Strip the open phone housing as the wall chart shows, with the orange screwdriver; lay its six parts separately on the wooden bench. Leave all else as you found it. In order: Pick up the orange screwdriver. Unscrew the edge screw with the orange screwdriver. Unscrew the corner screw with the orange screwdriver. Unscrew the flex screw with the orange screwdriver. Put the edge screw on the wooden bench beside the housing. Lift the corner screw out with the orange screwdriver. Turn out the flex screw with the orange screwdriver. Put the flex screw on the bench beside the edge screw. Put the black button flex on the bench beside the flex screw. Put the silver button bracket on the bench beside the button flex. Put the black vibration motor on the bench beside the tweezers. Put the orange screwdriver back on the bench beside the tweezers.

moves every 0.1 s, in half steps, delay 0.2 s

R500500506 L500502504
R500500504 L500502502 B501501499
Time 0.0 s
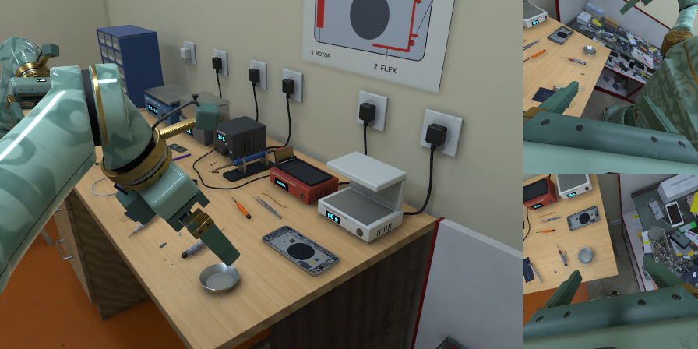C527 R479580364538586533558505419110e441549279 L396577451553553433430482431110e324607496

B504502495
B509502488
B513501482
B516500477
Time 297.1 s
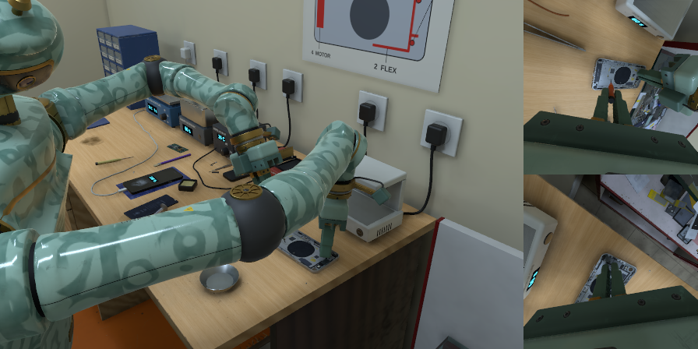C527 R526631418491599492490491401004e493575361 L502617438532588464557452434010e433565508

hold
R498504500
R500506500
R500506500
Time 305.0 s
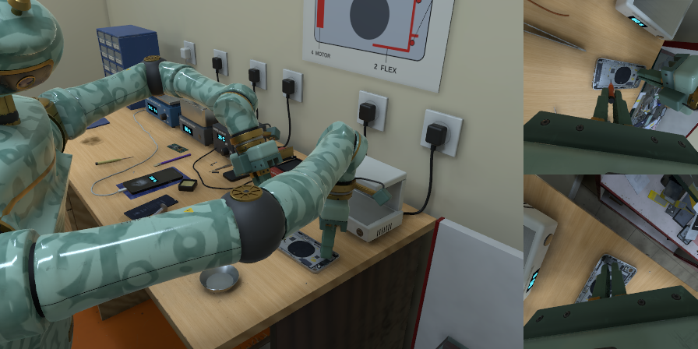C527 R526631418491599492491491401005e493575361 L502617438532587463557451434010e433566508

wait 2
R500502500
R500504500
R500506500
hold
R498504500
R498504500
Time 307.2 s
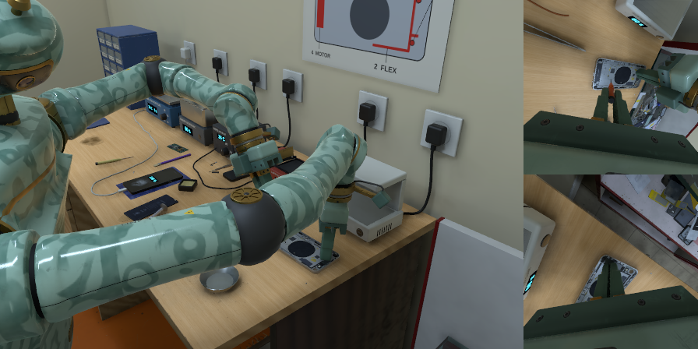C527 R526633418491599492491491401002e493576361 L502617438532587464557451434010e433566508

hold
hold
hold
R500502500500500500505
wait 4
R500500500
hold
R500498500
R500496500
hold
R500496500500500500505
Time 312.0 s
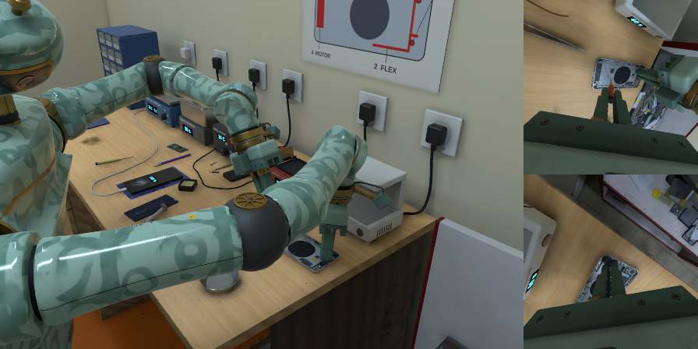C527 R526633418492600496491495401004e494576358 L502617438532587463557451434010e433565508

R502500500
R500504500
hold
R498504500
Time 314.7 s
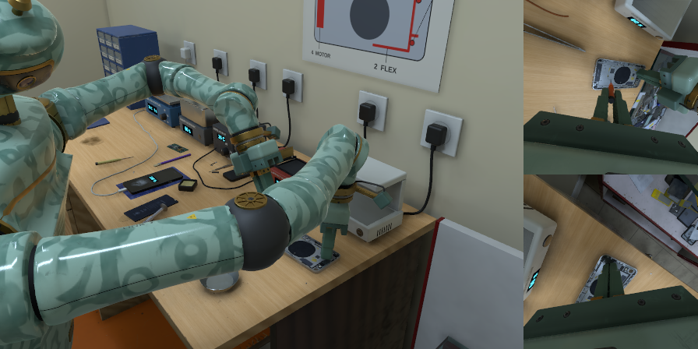C527 R527632418491600496490495401001e494576358 L502617438532587463557451434010e433565508

R500500500500500500507
hold
hold
R498498500498498500500
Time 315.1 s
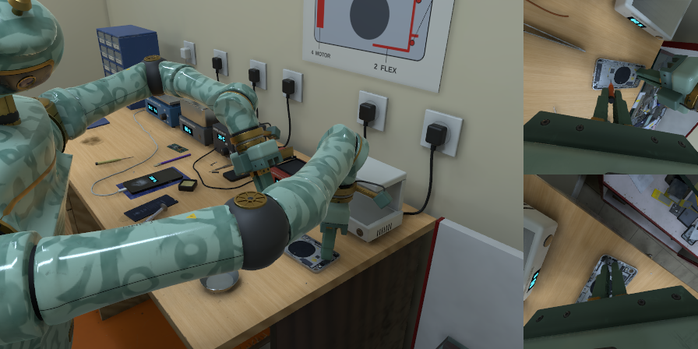C527 R527632418491600496490495401005e494576358 L502617438532587463557451434010e433565508

R498498500496496500500
R500500500
R500502500
R500504500
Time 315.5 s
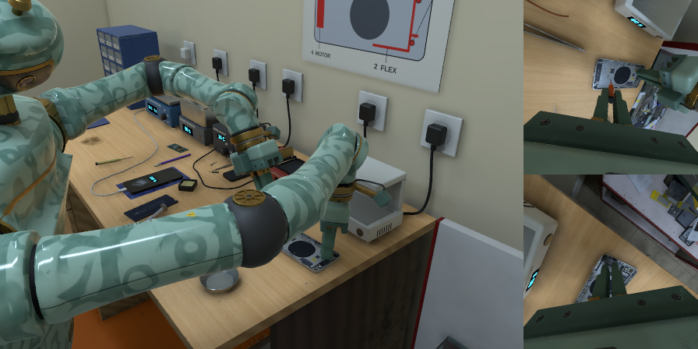C527 R526632418491599494492493401005e493576359 L502617438532587463557451434010e433565508

R498504500
hold
R500502500
hold
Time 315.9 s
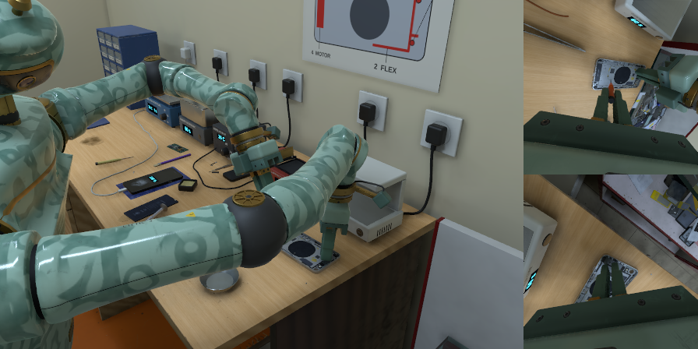C527 R526632418491599494492493401005e493576360 L502617438532587463557451434010e433565508

hold
R500502500500498500500
hold
hold
R500502500500500500494
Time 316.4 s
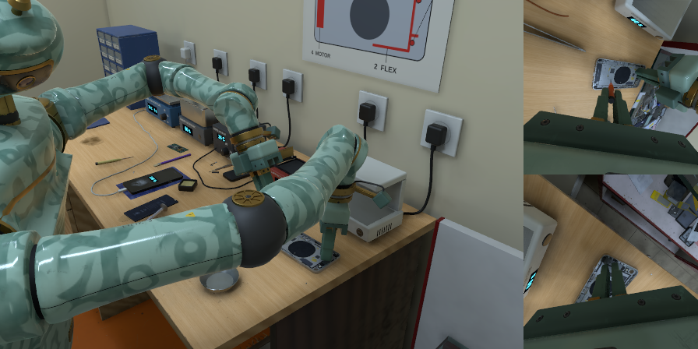C527 R526633418491599494493493401005e493576360 L502617438532587463557451434010e433565508

hold
hold
hold
hold
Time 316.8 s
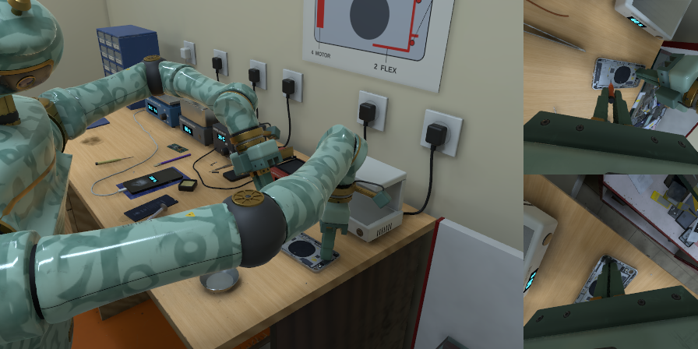C527 R526633418491599493493493401002e493576360 L502617438532587463557451434010e433565508

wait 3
R500500500
R500498500
R500494500
hold
R500494498
hold
hold
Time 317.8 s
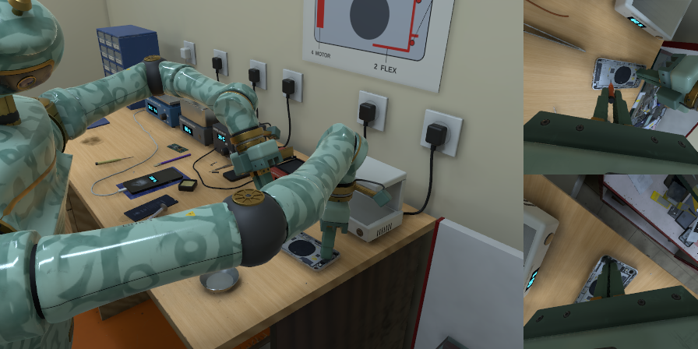C527 R526632418491599494493493400002e493576360 L502617438532587463557451434010e433565508

hold
hold
L500502500
L500504500
hold
L498506500
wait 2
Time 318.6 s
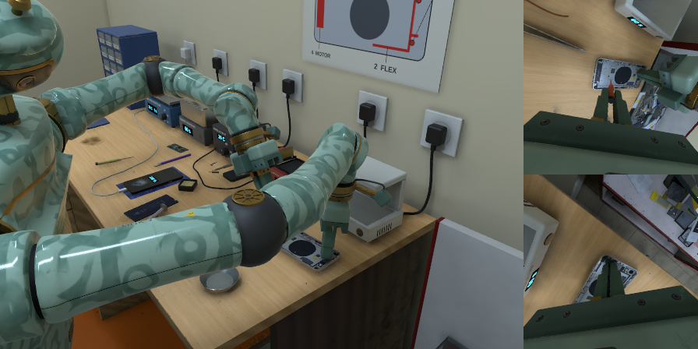C527 R527632418492599493493493401002e493576360 L502617438532587463557451434010e433566508

L500506500
hold
hold
hold
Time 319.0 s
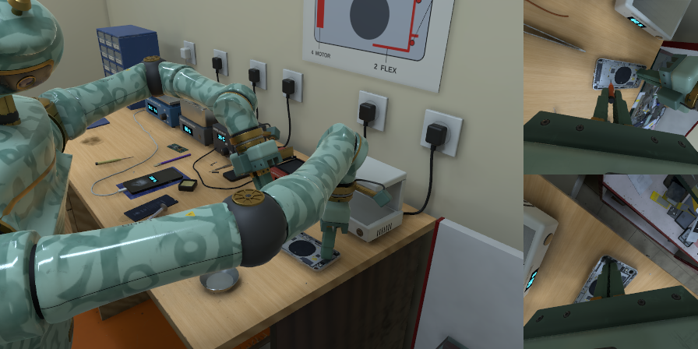C527 R527632418492599493493493401002e493576360 L502617438533587463557451434010e433566509

hold
R498496502
R498494502
R498494500
R498494500
R500494500
hold
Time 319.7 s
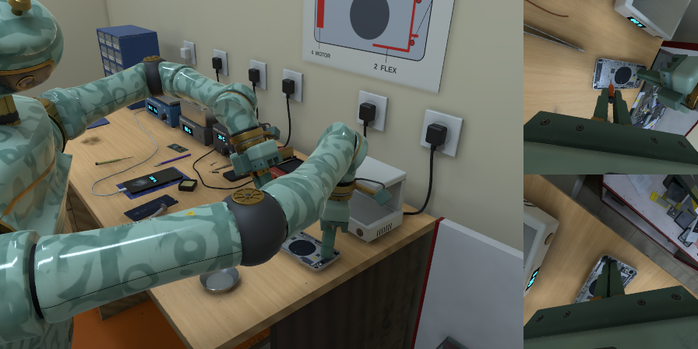C527 R527631418492599493493493401002e493576360 L502617438533587463557451434010e433566509

hold
hold
hold
R500500500
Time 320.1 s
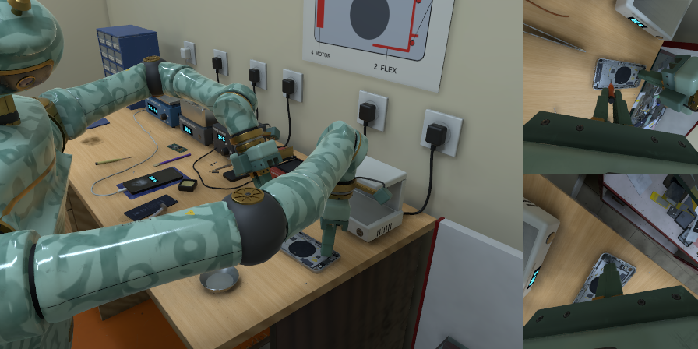C527 R526631418491599494493493400000e493575360 L502617438533587463557451434010e433566508

hold
R500500500502500500500
hold
hold
hold
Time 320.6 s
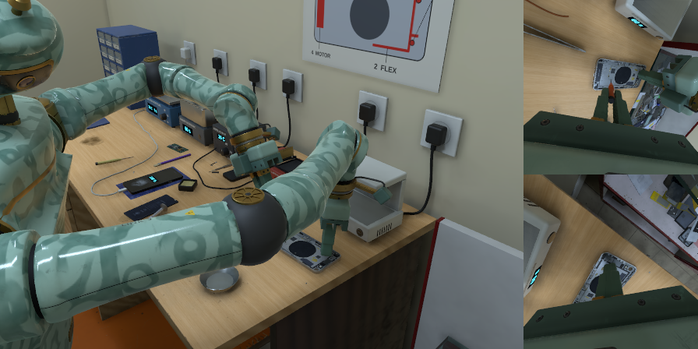C527 R527630418492599494493494400000e493575360 L502617438533587463557451434010e433566508

L500500500500500500500
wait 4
R498488494500498496510 L500492500
R493478484501496488524 L500486500502504498500
R486476465502494476500 L500486500507522492500
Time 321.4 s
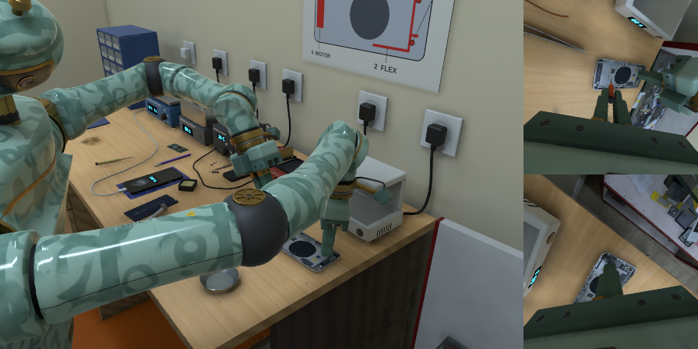C527 R526630418492599494493494400000e493575359 L502617438533587463557451434010e433566508

R477482449506490466518 L500494498515540483500
R471486446505488460500 L500498500521556477500
R467486450505486454513 L498500500526566470500
R460490468505486452500 L498500500528576466500
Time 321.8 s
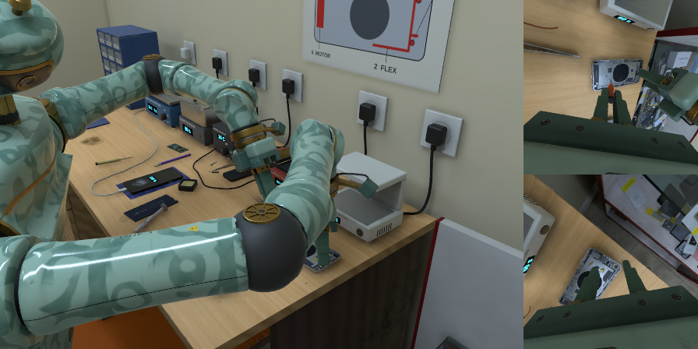C527 R523626410512599497498497400042e497572344 L502615438532587463539452421010e433565508

R455492491507486451513 L500500500530580466500
R452496509505486454500 L502498500532584466500
R451496513505486454514 L504494498534588464500e504482494
R451494515505486452500 L511490491538592466500
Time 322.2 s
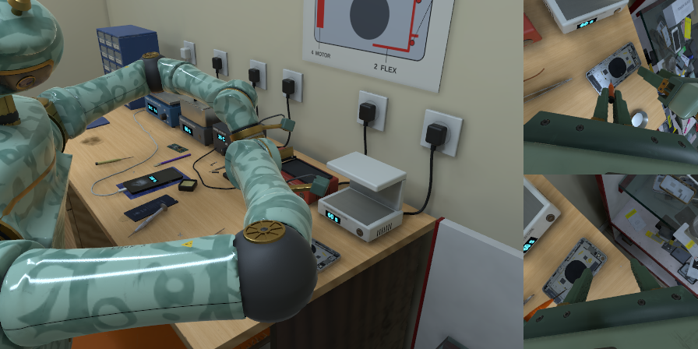C527 R515624405545589504507501400068e499568331 L502615438532587463480468407010e433564508

R449494515507486451508 L523486483542596469500
R455494515505488458500 L536486474545598477500
R463494512504490464500 L546484467547600483500
R476496507503494478500 L552484461545600489500
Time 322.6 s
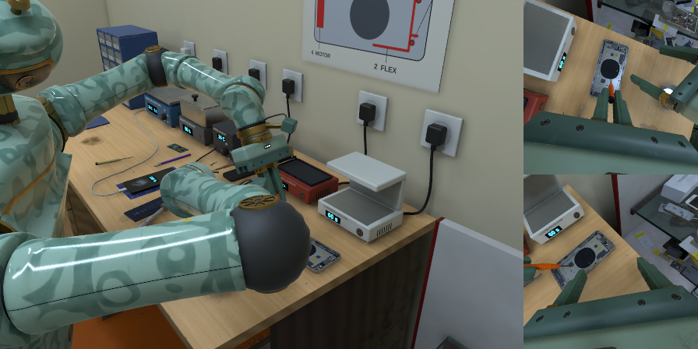C527 R504623408572568514518501402090e498565338 L506613436529590467421503438010e436559504

R488498503501496490500 L557488456544600493500
L559492454542598499500
R500500498 L559496456538596504500
L554500459530594506500
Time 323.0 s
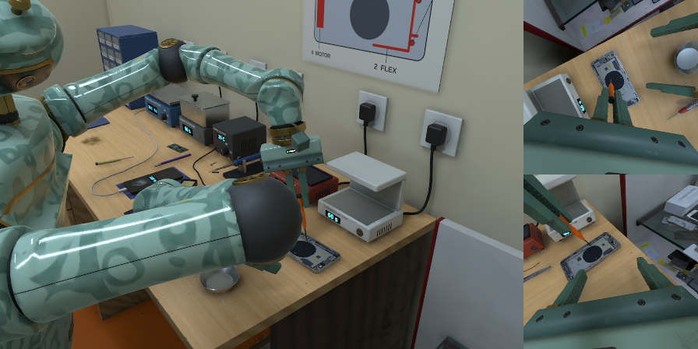C527 R500623410580557518522500402090e496564346 L517611427515597481402517509010e451552485

L548506463524590506500
L536508472518580505500
L525508480512572505500
L513506489508552503500
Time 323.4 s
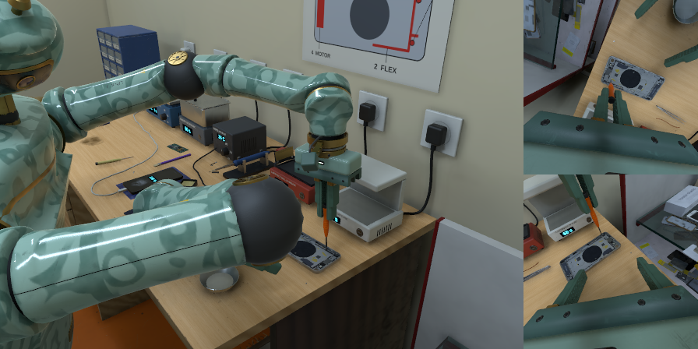C527 R500623409580557518522500402090e496564346 L528611419502600496429505570010e461553456

L506504496504524500500
hold
hold
hold
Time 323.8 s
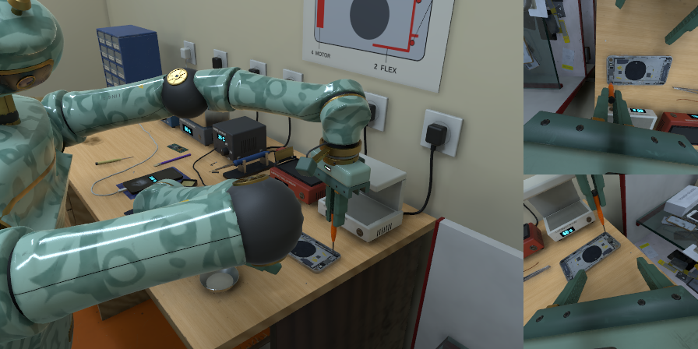C527 R500623409580557518522500402090e496564346 L530612417500600500452500588010e463557443

hold
hold
L496504504
L494508506
L494506504
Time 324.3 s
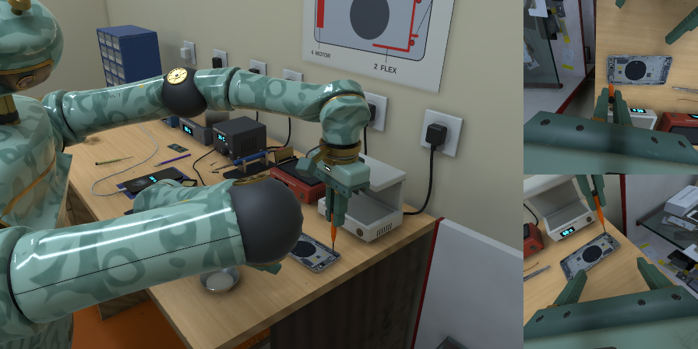C527 R500623409580557518522500402090e496564346 L530612417500600500452500588010e463557443

hold
hold
hold
hold
hold
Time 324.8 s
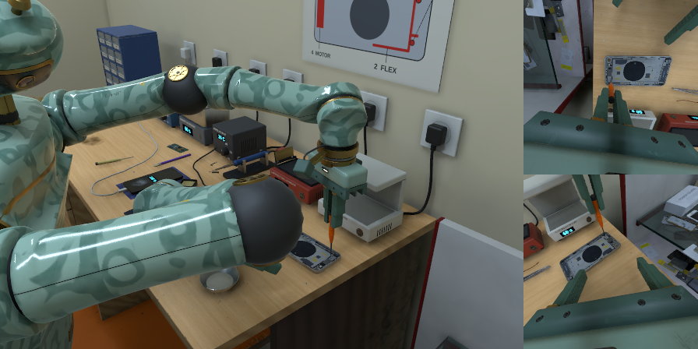C527 R500623409580557518522500402090e496564346 L529613418500600500452500588010e463557446

L500502498
L500504498500476500500
L500504500500434500500
L500502502500400500500
L498502502500390500500
L498504500500388500500
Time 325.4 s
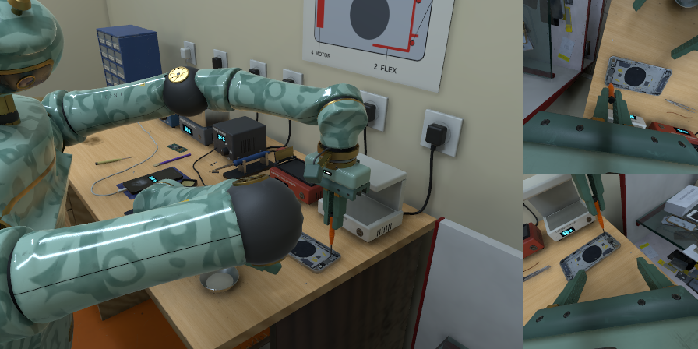C527 R500623409580557518522500402090e496564346 L529614418500600500428500569010e463557445

L498504500500388500500
L500504500500388500500
L500504500500388500500
L500504500500388498500
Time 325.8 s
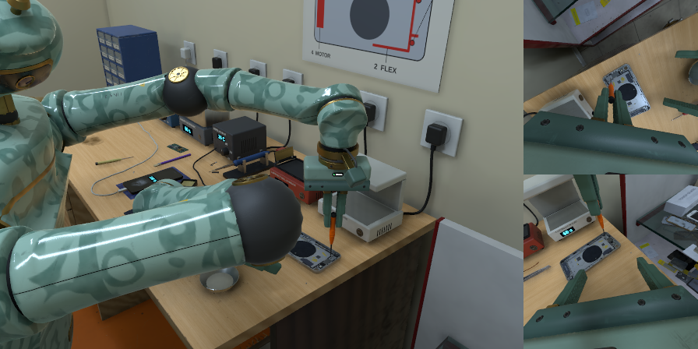C527 R500623409580557518522500402090e496564346 L529614418500600500400500495010e463558445

L498504500500388498500
L500504500500388500500
L500504500500388500500
L498506500502388500500
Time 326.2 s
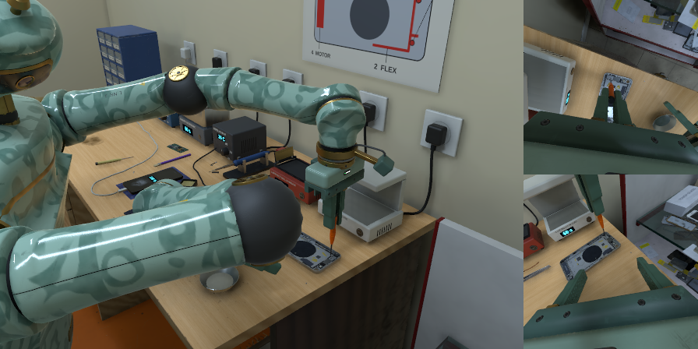C527 R500623409580557518522500402090e496564346 L529614418500600500435500424010e463557446

L498504500500388500500
L500504502500388500500
L500504500500388500500
L498504500502388500500
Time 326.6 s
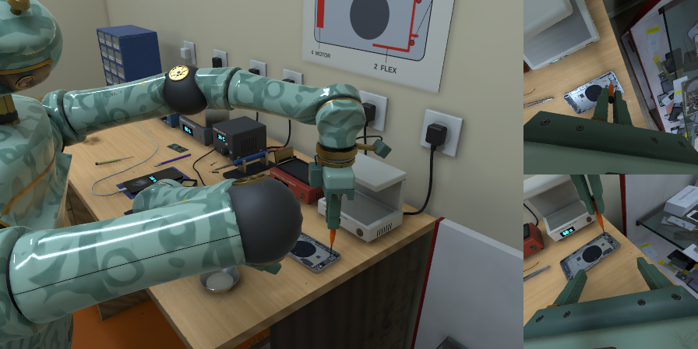C527 R500623409580557518522500402090e496564346 L529614418500600499510499401010e463557447

L498504500502388502500
L500504500500388502500
L500504500500388500500
L498504500500388500500
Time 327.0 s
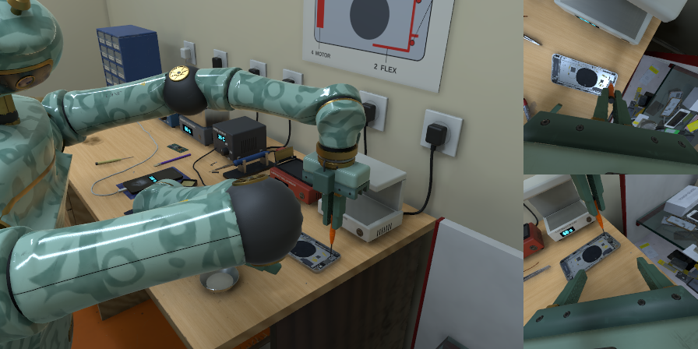C527 R500623409580557518522500402090e496564346 L529614417500600500579500439010e463557447

L498504500500386500500
L500502500500388502500
L500502500500390502500
L500502500500388500500
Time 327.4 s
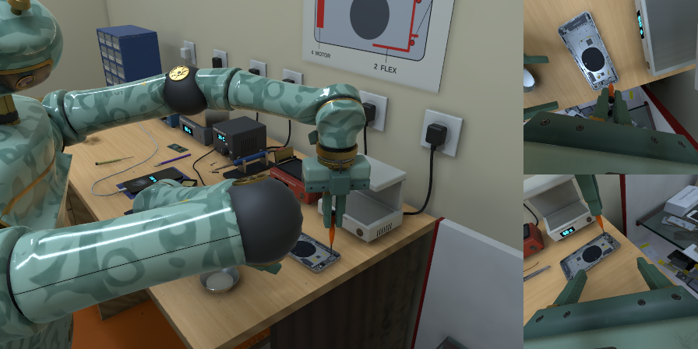C527 R500623409580557518522500402090e496564346 L529614417501600500599499516010e463558447

L498502500500388500500
L500502500500396500500
L500502500500416500500
L500502500500442500500
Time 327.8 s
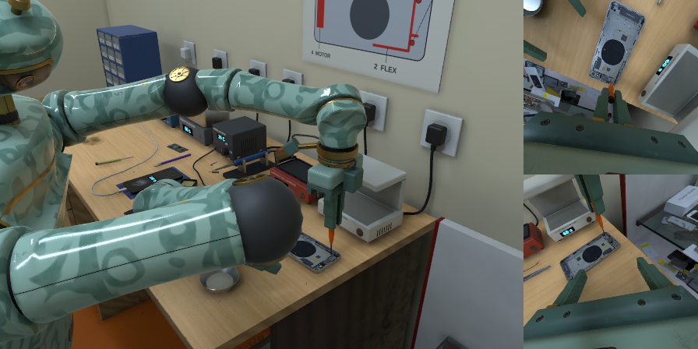C527 R500623409580557518522500402090e496564346 L529614418500600500557500582010e463558446

L498502500500472500500
hold
hold
hold
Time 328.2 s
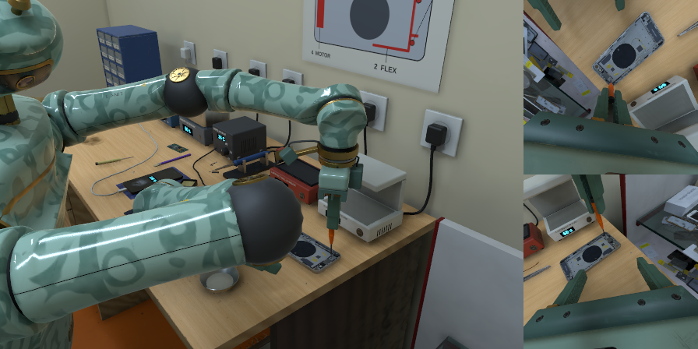C527 R500623409580557518522500402090e496564346 L529614417500600500525500597010e463558446

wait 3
L500496500500492502500
L498490500500488500500
L494486502498514498500
L487486509496550494500
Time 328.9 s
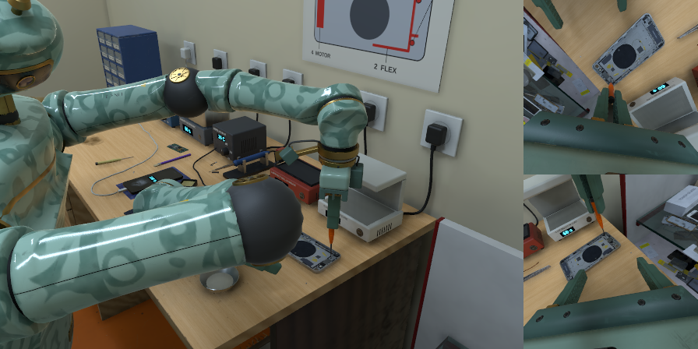C527 R500623409580557518522500402090e496564346 L529614418500600500521500598010e463558446

L475488520491576491500
L466490526489586485500
L456492533489592479500
R502500500500502502490 L450496537488598475500
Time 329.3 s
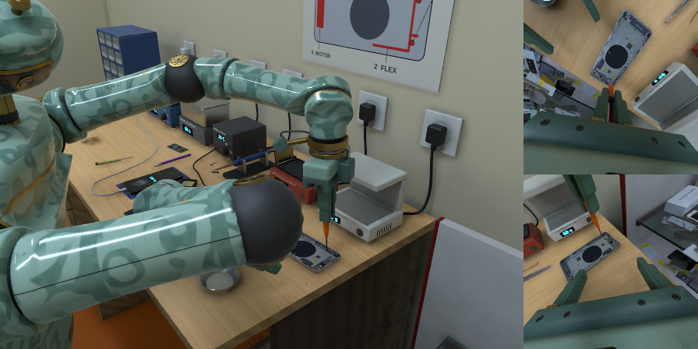C527 R500623409580557518522500402090e496564346 L526611420505600496556501583010e461554455

R516500497499504510500 L446500539492600470500
R536502492497506522472 L444504542494602464500
R557506486496510534500 L444508540498598460500
R573506483495514544479 L448510539501596458500
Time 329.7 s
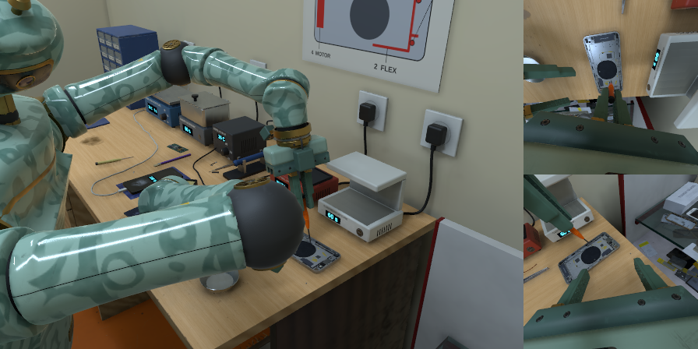C527 R502623409577561516520500402066e497564344 L516611428517597482595488527010e453552481

R579506483495516550500 L454512535505588460500
R577504485495516552489 L462514528507584459500
R560508498493516551500 L471516520512574463500
R541510515493514549494 L481514515514562471500
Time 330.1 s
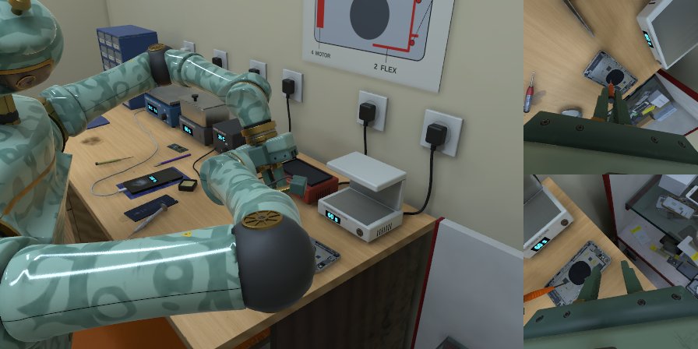C527 R518624406555583507510501400026e498567332 L506613436529590467584460463010e439557501

R524512531495514546500 L491514509509536483500
R514512539495516546494 L498510502
R509514544495516546500 L500508500500502498500
R509512542495514544494 L500504500
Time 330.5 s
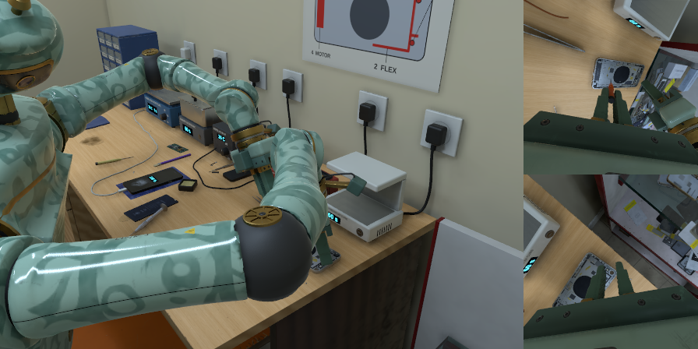C527 R525626410522598498499498400013e498569338 L502616438532587463557451434010e433561508

R506514532498510532500 L498502500500500500500
R503518518499508518500
R502514506499504508500
hold
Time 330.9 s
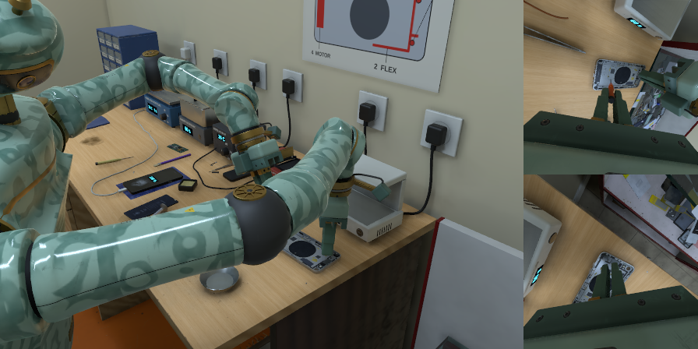C527 R527629418493600494492494401005e494573357 L502617438532587463557451434010e433562508

hold
hold
hold
hold
hold
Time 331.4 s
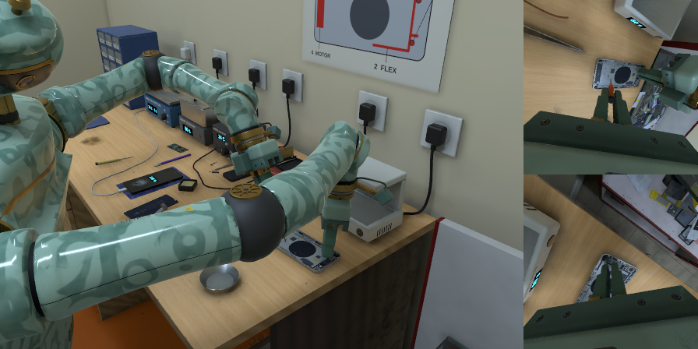C527 R527631418491599494491493401005e493574361 L502617438532587463557451434010e433562508

R500502500
R500504498
R498506498500500498500
hold
R500504500
R500504500
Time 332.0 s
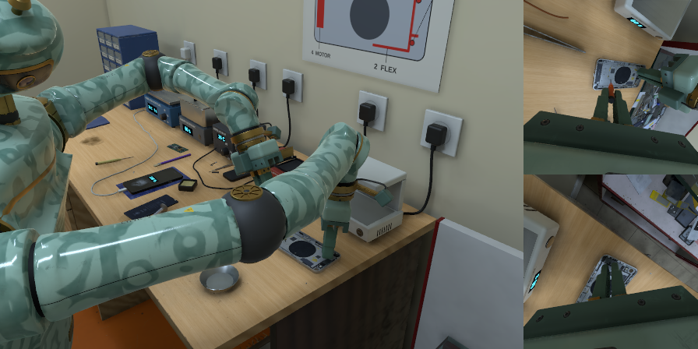C527 R527632418492599494491493401005e493575360 L502617438532587463557451434010e433562508

R498504500
R498504500
hold
hold
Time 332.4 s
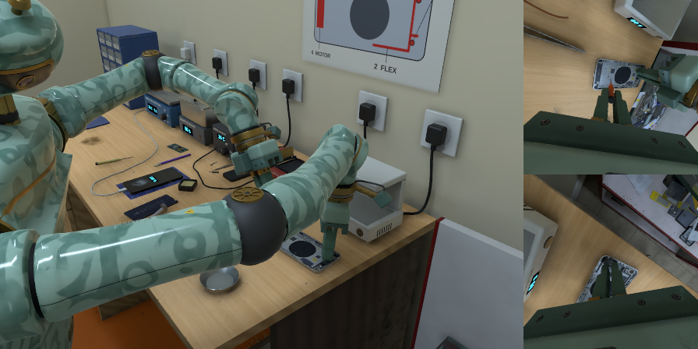C527 R527632418492599494491493401005e493575360 L502617438532587463557451434010e433562508

hold
hold
hold
R500502500
R500502500502500500495
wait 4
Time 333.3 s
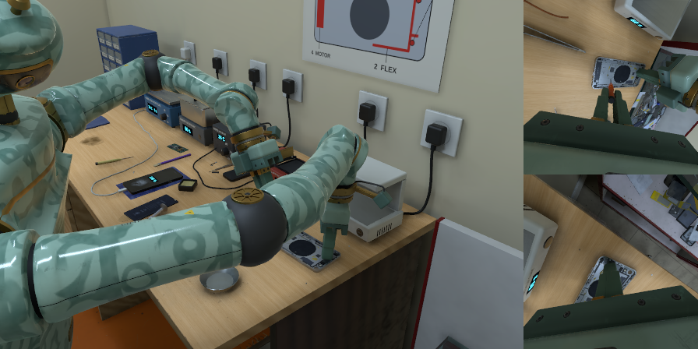C527 R527633418492600494490494401000e493575359 L502617438532587463557451434010e433562508

hold
hold
hold
hold
